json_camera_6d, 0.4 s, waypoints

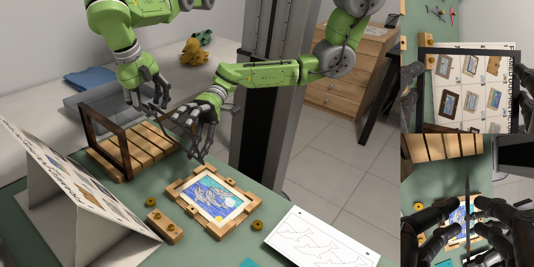R -117 -71 728, 24 65 72, 72 -62 32, 16, tips 18 -16 147, 18 16 147, -18 16 146, -18 -16 147. L -27 15 720, -43 73 -53, -25 -66 -71, 105, tips 19 62 148, 18 -59 148, -18 -69 147, -18 72 146. Base. Camera 610, 0 -82 -58
{"right": {"position": [-0.117, -0.071, 0.728], "rotation": [-0.653, -0.438, 0.617, 0.718, -0.617, 0.322], "gripper": 0.016, "thumb": [0.018, -0.016, 0.147], "index": [0.018, 0.016, 0.147], "middle": [-0.018, 0.016, 0.146], "ring": [-0.018, -0.016, 0.147]}, "left": {"position": [-0.027, 0.015, 0.720], "rotation": [0.867, 0.173, -0.468, -0.252, -0.659, -0.709], "gripper": 0.105, "thumb": [0.019, 0.062, 0.148], "index": [0.018, -0.059, 0.148], "middle": [-0.018, -0.069, 0.147], "ring": [-0.018, 0.072, 0.146]}, "base": [0.000, 0.000, 0.000]}

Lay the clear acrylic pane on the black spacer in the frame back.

{"right": {"position": [-0.189, -0.105, 0.801], "rotation": [-0.691, -0.418, 0.589, 0.713, -0.525, 0.465], "gripper": 0.025, "thumb": [0.018, -0.021, 0.147], "index": [0.018, 0.021, 0.147], "middle": [-0.018, 0.021, 0.146], "ring": [-0.018, -0.021, 0.147]}, "left": {"position": [0.009, 0.070, 0.729], "rotation": [0.817, 0.111, -0.566, -0.509, -0.322, -0.798], "gripper": 0.090, "thumb": [0.019, 0.054, 0.149], "index": [0.018, -0.041, 0.149], "middle": [-0.018, -0.050, 0.151], "ring": [-0.018, 0.050, 0.151]}, "base": [0.000, 0.000, 0.000]}
